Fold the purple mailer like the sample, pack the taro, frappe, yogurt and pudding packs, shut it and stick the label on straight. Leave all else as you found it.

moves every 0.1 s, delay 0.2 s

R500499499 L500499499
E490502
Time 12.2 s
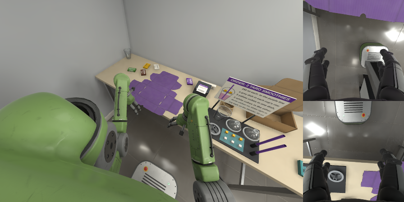C552 R547642307500600500412500548126t518426647i518574647m482574647r482426647e551607235 L465648350500600500588500452126t518574647i518426647m482426647r482574647e465610277 E528552

E465506
E434511
E411515
E407516
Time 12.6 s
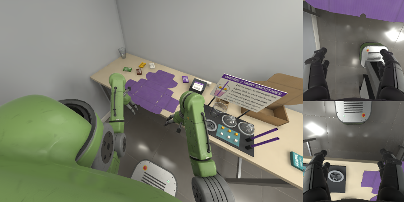C553 R541641310500600500409500541126t518426647i518574647m482574647r482426647e550607239 L455648347500600500591500459126t518574647i518426647m482426647r482574647e461610274 E523553

E425513
hold
R501500499
hold
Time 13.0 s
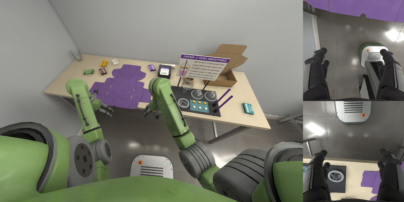C556 R512640320500600500400500508126t518426647i518574647m482574647r482426647e545605256 L419647326500600500600500492126t518574647i518426647m482426647r482574647e449609259 E504556

hold
hold
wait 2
R502500497503497500500t500504500i500496500m500496500r500504500e500499500 L519498519508503493500t500495500i500505500m500505500r500495500e499507504
R503501495505494500500t500510500i500490500m500490500r500510500e502500495 L538496539516506486500t500490500i500510500m500510500r500490500e498512507
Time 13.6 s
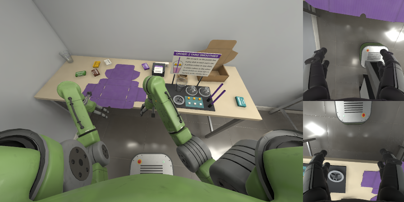C557 R506640320500600500400500501126t518426647i518574647m482574647r482426647e543605259 L412647320500600500600500499126t518574647i518426647m482426647r482574647e447608256 E500557

R503501494506492500500t500512500i500489500m500489500r500511500 L545493546519507483500t500488500i500512500m500512500r500488500
R503501494507492500500t500510500i500489500m500489500r500511500 L545491546520506482500t500490500i500511500m500511500r500489500
R504501494507492499500t500507500i500489500m500489500r500511500 L544488546521505482500t500493500i500511500m500511500r500489500
R504501494507492499500t500505500i500489500m500489500r500511500 L543484546522504482500t500495500i500511500m500511500r500489500
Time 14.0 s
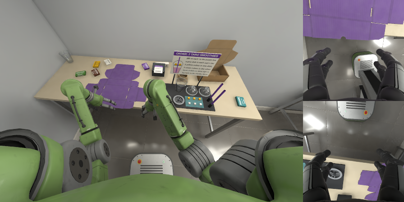C557 R507640319500600506400500493113t518435647i518565647m482565647r482435647e545607255 L426645334517597517598484491113t518565647i518435647m482435647r482565647e447612258 E500557

R504502494507491499500t500505500i500489500m500489500r500511500 L541480546523503481500t500495500i500511500m500511500r500489500
R504502494507491498500t500506500i500489500m500489500r500511500 L538476546523501481500t500494500i500511500m500511500r500489500
R504502493508491498500t500507500i500489500m500489500r500511500 L534473547524499481500t500493500i500511500m500511500r500489500
R504502492508490498500t500508500i500489500m500489500r500511500 L530470548525496480500t500492500i500511500m500511500r500489500
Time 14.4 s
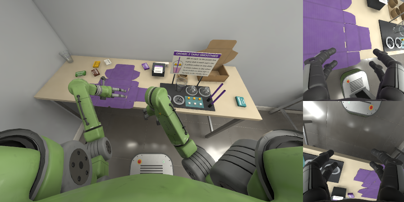C557 R508641317500598518402504479090t518445647i518550647m482550647r482450647e548611249 L447637358546576546589461475089t518555647i518450647m482450647r482550647e446616262 E500557

R505503492509489497500t500509500i500489500m500489500r500511500 L523467549525492480500t500491500i500512500m500512500r500488500
R505503492510488496500t500509500i500488500m500488500r500512500 L514465550525488480500t500491500i500512500m500512500r500488500
R505503491510488495500t500509500i500488500m500488500r500512500 L501466549525482481500t500491500i500510500m500510500r500490500
R506503491511488494500t500509500i500487500m500487500r500513500 L488468548523477482500t500491500i500505500m500505500r500495500
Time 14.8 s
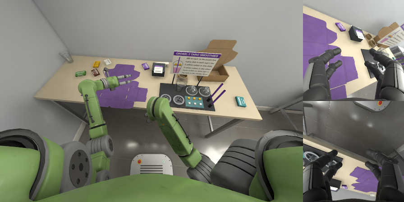C557 R510642314500595531407512465067t518455647i518537647m482537647r482463647e553615242 L460623380559540570578448465066t518545647i518463647m482463647r482537647e446621266 E500557

R506503491512487494500t500512500i500493500m500493500r500507500 L475473543519473484500t500488500i500504500m500504500r500496500
R505503491511487494500t500512499i500494499m500494499r500506499 L465480538515469486500t500497499i500506499m500506499r500494499
R505503491511488493500t500513499i500496499m500496499r500504499 L459487529511468489500t500488497i500520494m500520494r500480494
R505503491510489493500t500504499i500492498m500492498r500508498 L456491520507468491500t500496500i500500499m500500499r500500499
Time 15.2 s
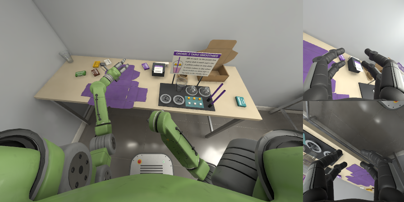C557 R512643311500588547417527450041t518467647i518525647m482525647r482475647e561619234 L452610401535503594574437474046t518533647i518471647m482471647r482529647e447625269 E500557

R504502493507492495500i500499500m500499500r500501500 L465495511504475493500i500495501m500495501r500505501
R503501496505496497500t500503500i500500501m500500501r500500501 L481497503502485496500
R501501498503498498500t500510497i500488496m500488496r500512496 L488499501500490497500
R501501497502498499500t500499500i500501500m500501500r500499500 L489500503500491498500
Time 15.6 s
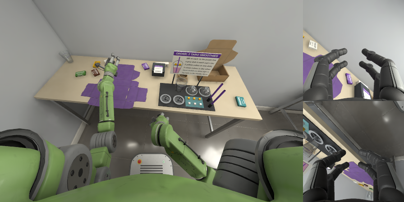C557 R514644309500582558428540444030t518474646i518520646m482520646r482480646e570620229 L435606410497493600571430497037t518528647i518475646m482475646r482525646e449621272 E500557

R501500497502498499500t500501501i500502501m500502501r500498501 L489500500500492498500
R501500498502498498500e503501499 L491498496500494498500e501463502
R501501498503497498500i500503501m500503501r500497501e498522504 L491499497500494498500e501481502
R501500497503497498500 L489500499499493498500
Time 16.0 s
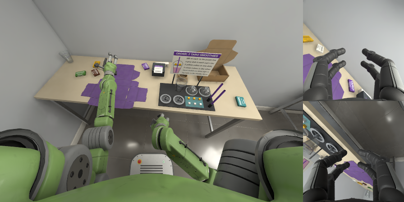C557 R514645308501580561430544443026t518478646i518519646m482519646r482481646e573620228 L431606410485493599568427505040t518528647i518472647m482472647r482528647e450604273 E500557

R501500497502498498500 L489501500498492498500
R501500497502498498500 L490499500499492498500
R502502496504496497500e509504500 L486503496497488496500
R503502495506494495500e514505500 L480505492494483493500e504497504
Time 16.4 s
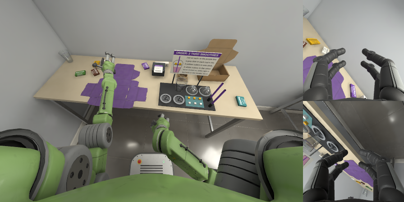C557 R515644307500577563434548442026t518479647i518521647m482521647r482479647e574624228 L426605410474495597565425513040t518528647i518472647m482472647r482528647e450598273 E500557

R503502494508493494500e517500501 L479507491492480492500e504501507
R505503492509492492500e521503504 L484516486488479488500e506498508
R506502492511491490500e524501507 L490516479484477484500
R506504491512491489500e525500511 L505524473479480480500
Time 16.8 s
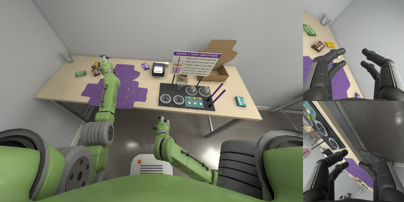C557 R516645306500570571444559442026t518479647i518521647m482521647r482479647e580626228 L417609407451507587551421535040t518528647i518472647m482472647r482528647e451597276 E500557

R505504491512491488500e523496515 L521524471477485477500e508494508
R505504491511492488500e519495518 L535526470476490476500e508499509
R505504491510493489500e515497519 L546523471476495476500
R504503492509494490500e511500518 L552520471477499476500
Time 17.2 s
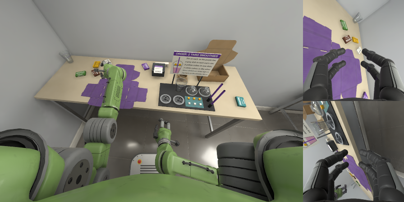C557 R518647302501557582464577447026t518479647i518521647m482521647r482479647e590626233 L421621395440549563514428568040t518528647i518472647m482472647r482528647e454595278 E500557

R504502494509495491500e508500517 L555516472479502476500
R503502494508496492500 L557512472480505477500
R502502494507496492500 L557508472482506479500
R503503494506497492500 L557503472483507480500
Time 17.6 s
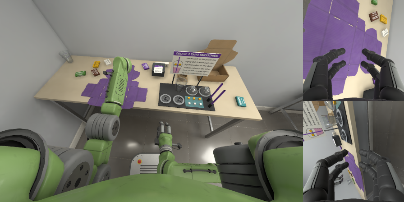C557 R520648300501545589480588456026t518479647i518521647m482521647r482479647e596625241 L444631382463583541493454588040t518528647i518472647m482472647r482528647e458591280 E500557

R503502495506498492500 L556500471483509480500
R502502495506497492500 L556497470484509479500
R502502495506497493500 L555495470484509480500
R502501496505499495500 L538495479489507486500
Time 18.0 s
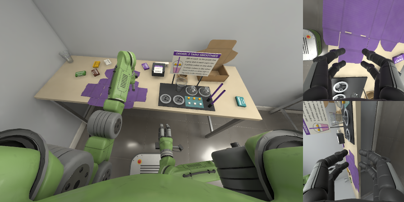C557 R521649298501537593492593463026t518479647i518521647m482521647r482479647e597625247 L468633371490597523495477597040t518528647i518472647m482472647r482528647e460589282 E500557

R501500498502500498500 L514498491
L501499498499500498500
hold
L498500499
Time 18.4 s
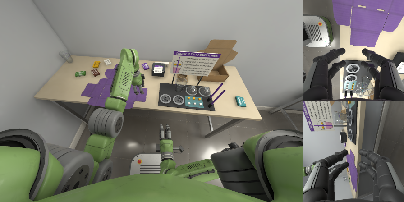C557 R522649297501531595499595469026t518479647i518521647m482521647r482479647e597624251 L485632361511599507501493600040t518528647i518472647m482472647r482528647e461587283 E500557

hold
Le502526509
R499500498
Le502525509
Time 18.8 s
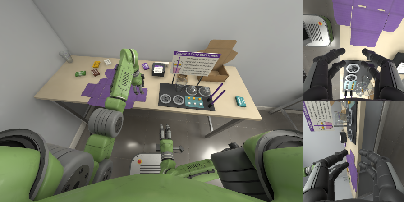C557 R522649297501531595499595469026t518479647i518521647m482521647r482479647e597624251 L484632361512599507501493600040t518528647i518472647m482472647r482528647e461587283 E500557

Le502525509
Le502525509
R500499499 Le502525509
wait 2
B500501500
B502506499
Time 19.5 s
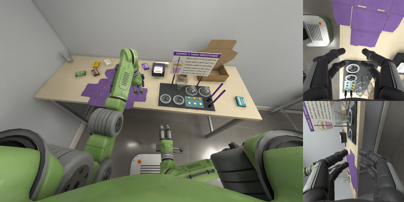C557 R522649297501531595499595469026t518479647i518521647m482521647r482479647e597625251 L484632361512599507501493600040t518528647i518472647m482472647r482528647e461587283 E500557

B506514497
B510524496
B513533495
B516541493
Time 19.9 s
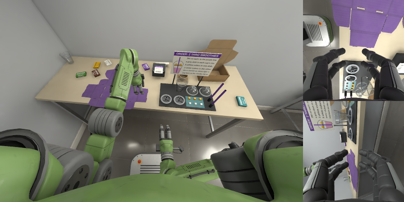C557 R521649297501531595499595469026t518479647i518521647m482521647r482479647e595625252 L484632362511599507501493600040t518528647i518472647m482472647r482528647e460587284 E500557

B519547492
B522553491
B523557490
B524560489
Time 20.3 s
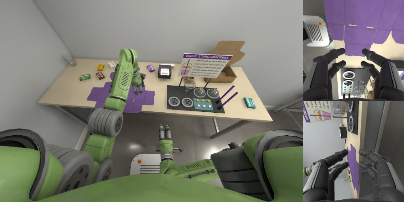C557 R522649297501531595499595469026t518479647i518521647m482521647r482479647e599625251 L484632361512599507501493600040t518528647i518472647m482472647r482528647e464587282 E500557

B525562490
B525562490
B525562489
L500499499 B524560489
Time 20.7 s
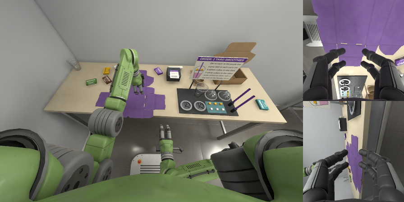C557 R522649297501531595499595469026t518479647i518521647m482521647r482479647e600625250 L484632361512599507501493600040t518528647i518472647m482472647r482528647e465587282 E500557

B523556490
B521551492
B518546493
B516539493
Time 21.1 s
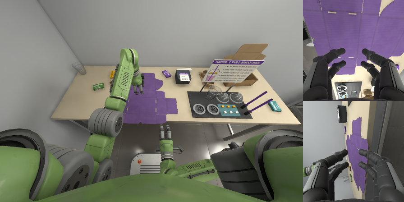C557 R523649296501531595499595469026t518479647i518521647m482521647r482479647e600624250 L485632361512599507501493600040t518528647i518472647m482472647r482528647e465587282 E500557

B513531494
B509522496
B505514498
hold
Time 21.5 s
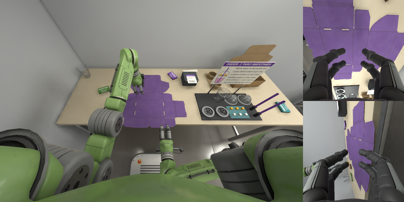C557 R523649296501531595500595469026t518479647i518521647m482521647r482479647e599624251 L485632361512599507501493600040t518528647i518472647m482472647r482528647e464587282 E500557

hold
hold
hold
hold
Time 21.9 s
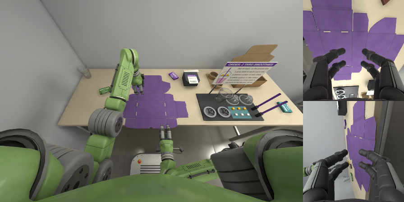C557 R522649296501531595499595469026t518479647i518521647m482521647r482479647e597624252 L485632361512599507501493600040t518528647i518472647m482472647r482528647e462587283 E500557

hold
hold
hold
hold
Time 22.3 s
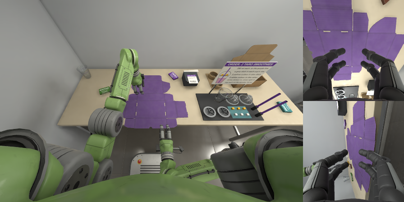C557 R522649297501531595499595469026t518479647i518521647m482521647r482479647e597625251 L484632361512599507501493600040t518528647i518472647m482472647r482528647e462587283 E500557

hold
R500500499 L500500499
Re500496499 Le500502501
R499500499e499492499 L499500499e500499500
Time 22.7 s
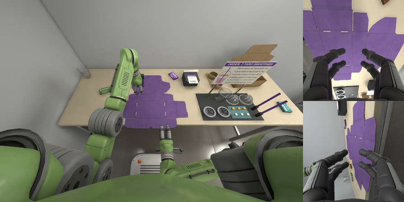C557 R522649297501531595499595469026t518479647i518521647m482521647r482479647e596625252 L484632361512599507501493600040t518528647i518472647m482472647r482528647e461587283 E500557

Re499489499 Le500495499
Re498488499 Le499493499
Re498488499 Le499494499
Re499489499 Le499494499
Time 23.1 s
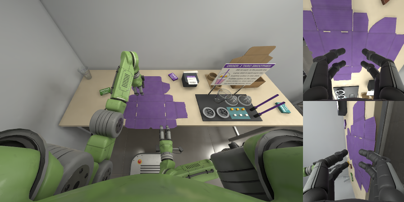C557 R522653297501531595499595469026t518479647i518521647m482521647r482479647e596625251 L484636361512599507501493600040t518528647i518472647m482472647r482528647e461590283 E500557

Re499490499 Le499495499
Re499491499 Le499495499
Re499492499 Le499495499
Re499493499 Le499496499
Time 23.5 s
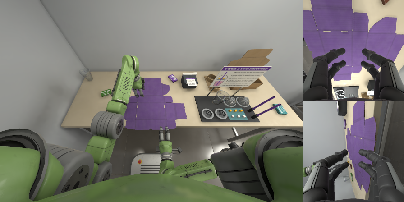C557 R522658297501531595499595469026t518479647i518521647m482521647r482479647e596626251 L484641361512599507501493600040t518528647i518472647m482472647r482528647e461593283 E500557

Re499494499 Le499496499
Re499495499 Le499497500
Re499495499 Le500497500
Re499495499 Le499497500
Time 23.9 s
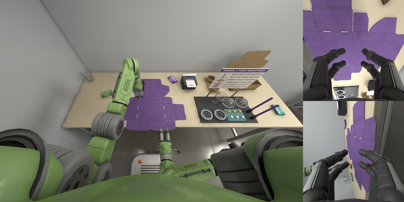C557 R522662297501531595499595469026t518479647i518521647m482521647r482479647e595626251 L484644361512599507501493600040t518528647i518472647m482472647r482528647e461594282 E500557

Re499496499 Le499497500
Re499497499 Le499498500
Re499497499 Le500498500
Re499497499 Le500498500
